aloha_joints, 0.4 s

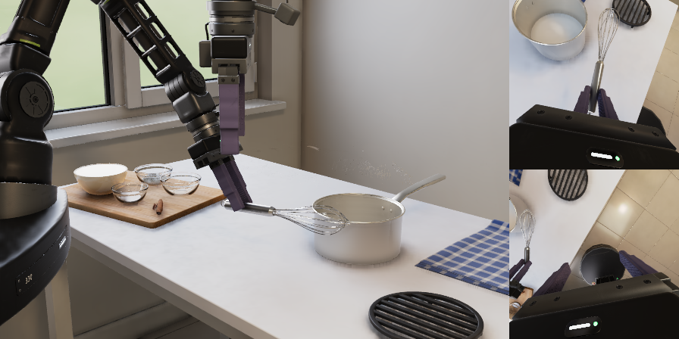R joints -46 26 -16 88 -10 77 35, 462 8 324, 0 0 -100, 0 -100 0, 110. L joints 60 10 25 129 24 19 -90, 448 343 114, 44 -25 -86, -48 -88 1, 20. Torso joints 544. Camera 540 -910 525, -5 96 -26, 100 5 -1
[1.044, 0.181, 0.441, 2.256, 0.410, 0.332, -1.568, 0.18, -0.809, 0.462, -0.272, 1.537, -0.181, 1.350, 0.609, 1.00, 0.544]

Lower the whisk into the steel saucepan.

[0.860, 0.160, 0.311, 2.022, 0.082, 0.536, -1.091, 0.00, -0.809, 0.463, -0.272, 1.536, -0.180, 1.350, 0.608, 1.00, 0.544]
